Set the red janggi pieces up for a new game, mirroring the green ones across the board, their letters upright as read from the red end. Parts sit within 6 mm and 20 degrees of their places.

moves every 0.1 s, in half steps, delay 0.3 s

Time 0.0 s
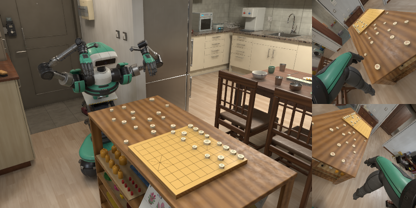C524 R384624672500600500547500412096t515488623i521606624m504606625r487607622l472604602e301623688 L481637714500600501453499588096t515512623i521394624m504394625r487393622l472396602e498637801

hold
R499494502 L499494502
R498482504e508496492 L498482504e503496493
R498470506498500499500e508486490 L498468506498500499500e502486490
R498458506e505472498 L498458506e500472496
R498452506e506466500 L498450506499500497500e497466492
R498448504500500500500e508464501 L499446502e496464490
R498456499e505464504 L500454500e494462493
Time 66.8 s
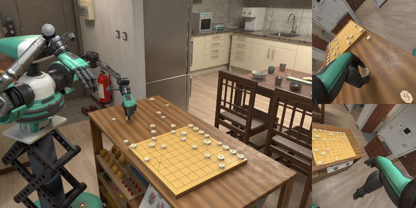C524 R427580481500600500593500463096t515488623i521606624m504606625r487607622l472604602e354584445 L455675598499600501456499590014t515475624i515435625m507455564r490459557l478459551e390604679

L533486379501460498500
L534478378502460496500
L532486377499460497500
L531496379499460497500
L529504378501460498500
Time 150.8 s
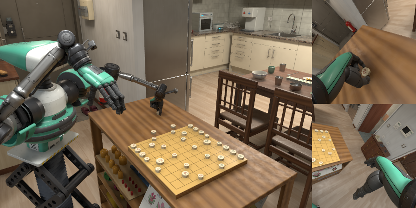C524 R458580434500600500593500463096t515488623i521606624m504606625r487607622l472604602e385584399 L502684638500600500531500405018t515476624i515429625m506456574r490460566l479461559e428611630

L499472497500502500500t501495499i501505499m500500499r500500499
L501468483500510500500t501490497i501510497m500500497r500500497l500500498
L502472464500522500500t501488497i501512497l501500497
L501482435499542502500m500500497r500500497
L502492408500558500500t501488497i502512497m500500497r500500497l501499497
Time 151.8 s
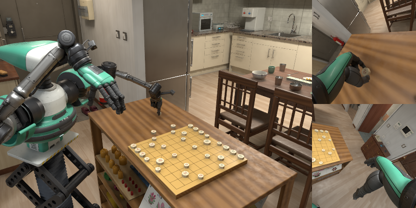C524 R458580434500600500593500463096t515488623i521606624m504606625r487607622l472604602e385584399 L502677618500600500488500401013t515473624i516433625m507456569r490460561l479460555e424608632

L502468382498574499500e510500498
L502476382500574500500e516504494
L503490384500574500500m500499498r499499499l500499499
L505496383498574499500
L505498383497574501500
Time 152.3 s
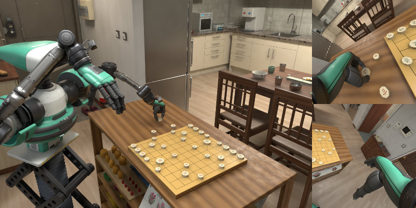C524 R458580435500600500593500463096t515488623i521606624m504606625r487607622l472604602e385584399 L502670586500600500426500432013t515472624i516433625m507456565r490459558l479460552e425609631

L503500382497574501500r500498499
L503500382498574499500
L503500382498574499500e547508470
L503502382498574499500e553504461
L505502383498574499500
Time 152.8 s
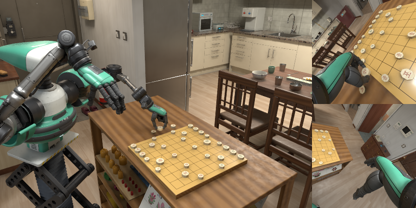C524 R458580434500600500593500463096t515488623i521606624m504606625r487607622l472604602e385584399 L503669553500600500400500496013t515472624i516433625m507455563r490458557l478459551e434612627

L505504383497574501500
L507502384497572501500
L507502384498572499500
L506502381498574499500
L506504381498574499500e556514402
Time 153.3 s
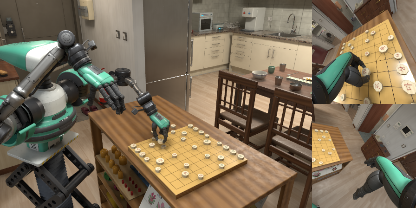C524 R458580434500600500593500463096t515488623i521606624m504606625r487607622l472604602e385584399 L503669521500600501422499562013t515472624i516433625m507455563r490457556l478459551e449614615

L506504381497574501500e551514387
L507504384497572501500e543516375
L506504396498564499500
L505502415498552499500
L501500446498532499500
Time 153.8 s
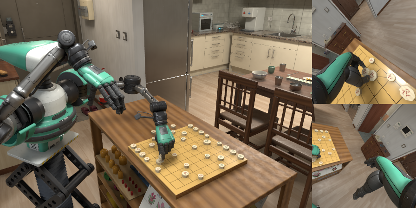C524 R458580435500600500593500463096t515488623i521606624m504606625r487607622l472604602e385584399 L504670488500600501481499598013t515472624i516433625m507455563r490457556l478459551e465618589

L499500476498516499500
L500500494
hold
L500500500
L500500500501500498500
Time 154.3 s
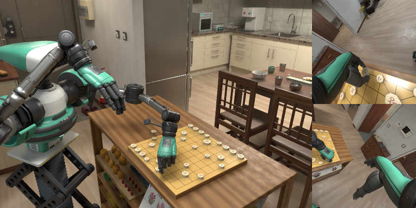C524 R458580434500600500593500463096t515488623i521606624m504606625r487607622l472604602e385584399 L504671469499600500522500598013t515472624i516433625m507455563r490457556l478459551e469622564

hold
hold
L501514503
L502530505
L501532503
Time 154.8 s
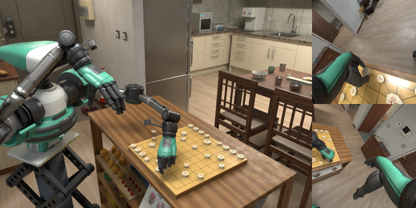C524 R458580434500600500593500463096t515488623i521606624m504606625r487607622l472604602e385584399 L504671469500600500522500598013t515472624i516433625m507455563r490457556l478459551e469622564

L500524500
L500516500
L500510500
hold
hold
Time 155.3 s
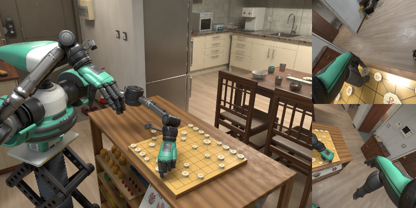C524 R458580434500600500593500463096t515488623i521606624m504606625r487607622l472604602e385584399 L504677469500600500522500598013t515472624i516433625m507455563r490457556l478459551e468624564

hold
L500502500t501491498i501509498
L499504502t500497499i500503499
L499502502t500501500i500499500
Lt500501500i500499500
L500500500t500502500i500498500
L500496500t500503500i500498500
L500484500t500507500i500494500m500500502r500501501l500501501
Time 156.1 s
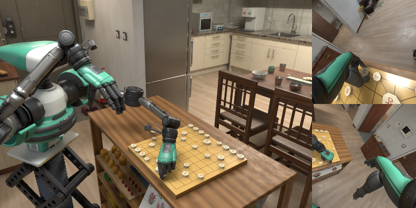C524 R458580434500600500593500463096t515488623i521606624m504606625r487607622l472604602e385584399 L504679470500600500522500598016t515474624i515431625m507455563r490457556l478459551e468625564

L499470502t500507500m500501505r500500503l501502503
L498464516500498500500m500502507r500501504l501502505
L494466534500496500500m500501507r500503504e499480543
L490476565499490502500m500500506r500503504e495484576
L487486594499486502500r500502504l500500502e483492603
L485494613500484500500r500500502e472494614
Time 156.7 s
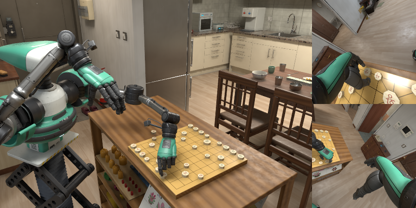C524 R458580434500600500593500463096t515488623i521606624m504606625r487607622l472604602e385584399 L504673472500600500521500598025t515481624i515425625m507457569r490458560l479461555e469623566

L485492619500484500500r500500502l500500502e461490614
L482494622501484503500e452488610
L482496622501482503500r500500502l500500502
L484498621501482503500r500499501
L484500621501484503500r500499501
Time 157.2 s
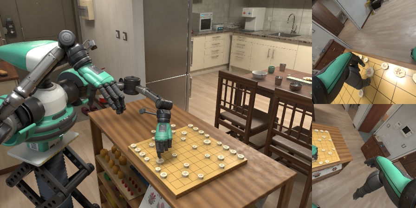C524 R458580435500600500593500463096t515488623i521606624m504606625r487607622l472604602e385584399 L501669499501600499508501600026t515482624i515425625m507456574r490461564l478461558e463620593

L484502621501484503500
L484502621502484501500
L484504621502482501500
L484506621499482502500
L484506621499484502500
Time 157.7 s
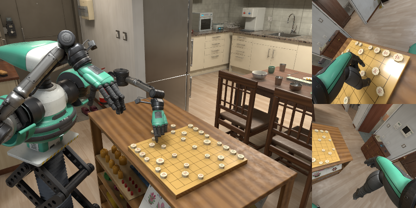C524 R458580435500600500593500463096t515488623i521606624m504606625r487607622l472604602e385584399 L497669533500600499491501600026t515482624i515425625m507456574r490460566l478461560e445615619

L486506618502484501500
L487508603502486501500e434482524
L490508580499488502500e451488514
L495518550499492502500e474490506
L498532525502496501500e493496501
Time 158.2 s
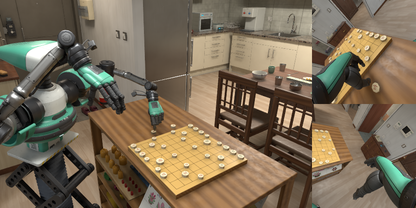C524 R458580435500600500593500463096t515488623i521606624m504606625r487607622l472604602e385584399 L494671566500600500475500597026t515482624i515425625m507456574r490460566l478461560e422606633

L501528509e502506501
L500518500e504506500
L500510500e505498498
Le503500499
hold
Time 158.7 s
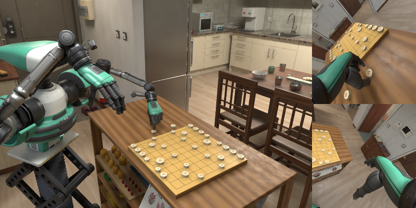C524 R459579434500600500593500463096t515488623i521606624m504606625r487607622l472604602e385584399 L493676575500600500470500595026t515482624i515425625m507456574r490460566l478461560e415605635

hold
hold
hold
L501516498
L502530496
L503530497
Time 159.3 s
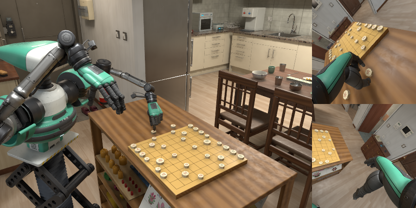C524 R458580434500600500593500463096t515488623i521606624m504606625r487607622l472604602e385584399 L493678575500600500470500595026t515482624i515425625m507456574r490460566l478461560e415605635

L500522500
L500514500
L500508500
hold
hold
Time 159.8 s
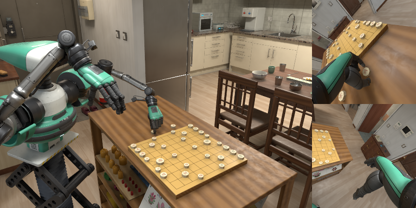C524 R458580434500600500593500463096t515488623i521606624m504606625r487607622l472604602e385584399 L493684575500600500470500596026t515482624i515425625m507456574r490460566l478461560e418606634

hold
Lt501496500i500504500
L501498498
Lt500496500i499504500
Lt500496500i500504500
Li500504500
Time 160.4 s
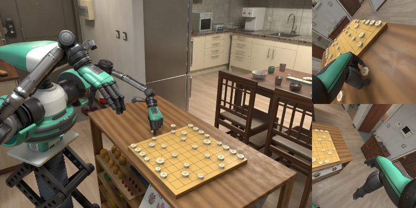C524 R458580434500600500593500463096t515488623i521606624m504606625r487607622l472604602e385584399 L493685575500600500470500595023t515480624i515427625m507456574r490460566l478461560e418606634

Lt500497500i500504500
Lt500497500i500504500
L500498500t500497500i500504500
L500484500t500499500i500502500
L499468497t500494499i501506498m500500499r500500499l501500499
L500450485500496500500t501489498i502511497m500500497r500500497l501500497
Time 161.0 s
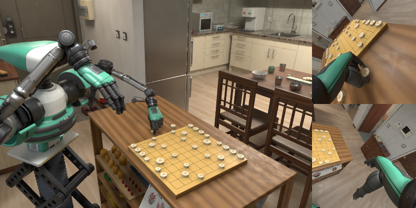C524 R458580434500600500593500463096t515488623i521606624m504606625r487607622l472604602e385584399 L493684575500600500470500596016t515475624i515432625m507456574r490460566l478461560e418606634

L505440467500492500500t501488497i502511497
L510452439500484500500t501487497i501512497m500500497r500500497l501500497
L513472412499476502500m500500497r500500497l501499497
L516484394499472502500m500500497r500500497
L519490387500470500500m500500497r500500497l500500498
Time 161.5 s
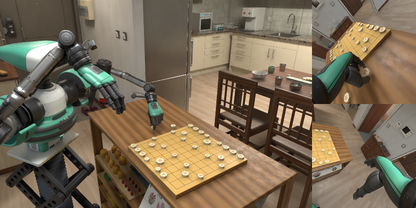C524 R458580435500600500593500463096t515488623i521606624m504606625r487607622l472604602e385584399 L494675571500600500467500595014t515474624i516434625m507456571r490460563l479461557e417605634

L521492383500470500500m500500497r500500497l500500498
L519494382500468500500
L521496383501468498500m500500497r500499498l500499498e584534444
L521496383499468497500e585530431
L521498383499468497500e584528418
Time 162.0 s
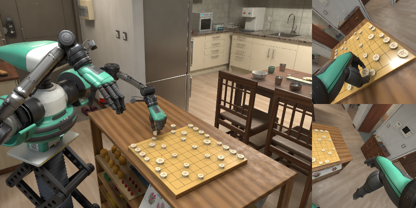C524 R458580434500600500593500463096t515488623i521606624m504606625r487607622l472604602e385584399 L498670543499600500445499583013t515474624i515434625m507456567r491460559l479460553e432611628

L521502383500468500500m500499499r499499499l500499499
L521502383500468500500
L521502383501470498500
L521504383501470498500r500498499
L521506383501468498500e543510371
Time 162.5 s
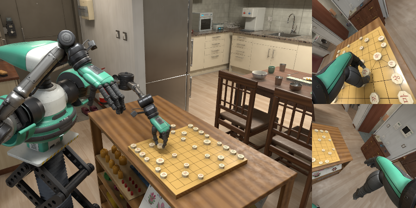C524 R458580435500600500593500463096t515488623i521606624m504606625r487607622l472604602e385584399 L503669510499600500423499563014t515474624i515434625m507456563r490459557l479459551e455620607

L521506383501468498500e530504365
L519506387500470500500e517502364
L517508401500474500500
L513508421501478498500
L509504452501486498500
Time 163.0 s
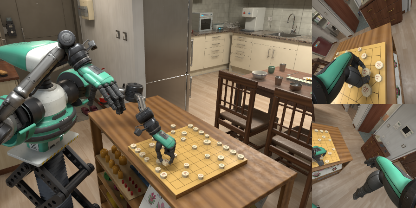C524 R458580434500600500593500463096t515488623i521606624m504606625r487607622l472604602e385584399 L508670478500600500408500538014t515474624i515434625m507455563r490457556l478459551e468624573

L504502480501494498500
hold
L500500500
hold
hold
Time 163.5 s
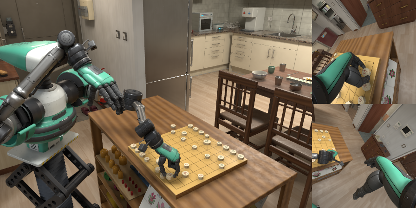C524 R458580434500600500593500463096t515488623i521606624m504606625r487607622l472604602e385584399 L511671460500600500403500523014t515474624i515434625m507455563r490457556l478459551e467625551

hold
hold
L501514498
L502526496
L501528498
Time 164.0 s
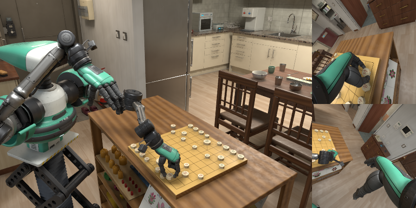C524 R458580434500600500593500463096t515488623i521606624m504606625r487607622l472604602e385584399 L511672460500600500403500523014t515474624i515434625m507455563r490457556l478459551e467625551

L500522500500498500500
L500516500
L500512500
hold
hold
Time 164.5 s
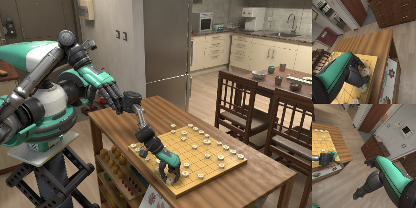C524 R458580434500600500593500463096t515488623i521606624m504606625r487607622l472604602e385584399 L511678459500600500402500522014t515474624i515434625m507455563r490457556l478459551e466627550

hold
L499506502t500491498i502509498
Lt500497499i500503499
Lt500501500i500499500
L499504502t500501500i500499500
L500500500t500502500i500498500
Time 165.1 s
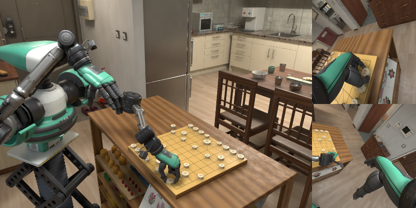C524 R458580434500600500593500463096t515488623i521606624m504606625r487607622l472604602e385584399 L511678459500600500402500522014t515474624i515434625m507455563r490457556l478459551e466628549

L500498500t500503500i500498500
L500486500t500506500i500493500m500500502r500501501l500501501
L500472504t500506500i500492500m500501506r500501502l501503503
L499466517500498500500r500502506l500502505
L501470535500496500500i500498500m499500506r500501504e508482532
L504478564500492500500m499500505l500500502
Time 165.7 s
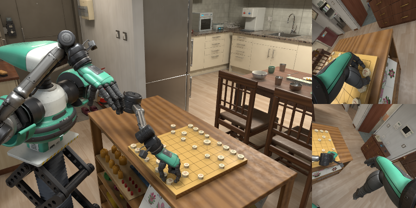C524 R458580434500600500593500463096t515488623i521606624m504606625r487607622l472604602e385584399 L511676459500600500402500522022t515479624i515428625m507455564r490458556l478459551e466627549

L507488592500486500500m500500504r500502503l500499503
L506496611501484503500m500500503r500502503
L507494620501484503500r500501503e495494600
L506494622500482500500l501500501
L506494622502482501500r500499501
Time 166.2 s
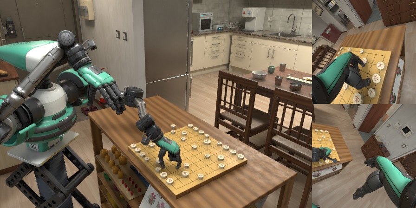C524 R458580434500600500593500463096t515488623i521606624m504606625r487607622l472604602e385584399 L512671475500600500401500514027t515482624i515424625m506456573r490460563l478461557e468625562

L507496620502482501500r500499501
L508498620502482501500r500499501l500501501
L508498622501482503500e461482588
L506498622501482503500r500500501
L507500620500484500500
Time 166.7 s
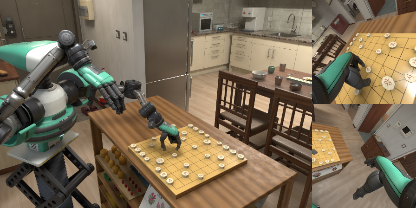C524 R458580434500600500593500463096t515488623i521606624m504606625r487607622l472604602e385584399 L515669508501600500400501497027t515482624i515424625m506456574r490460565l479460559e464624589

L507502620500484500500
L507502620502482501500
L507502618502482501500
L509502619500482500500
L508504620500482500500
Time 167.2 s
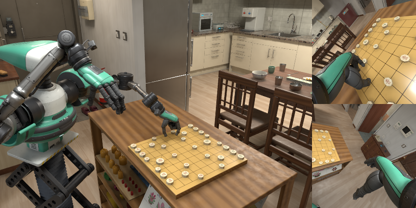C524 R458580434500600500593500463096t515488623i521606624m504606625r487607622l472604602e385584399 L517670542500600499402500481027t515482624i515424625m506456574r490460566l479461560e451619612

L507506620502482501500
L506506615502484501500
L506504600500486500500
L505506582500488500500
L503516551500492500500
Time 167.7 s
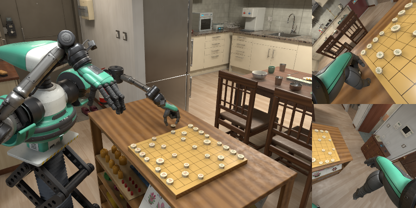C524 R458580435500600500593500463096t515488623i521606624m504606625r487607622l472604602e385584399 L520671575500600500406500465027t515482624i515424625m506456574r490460566l479461560e436613626

L503528523
L501528507
L499522502
L500512500
hold
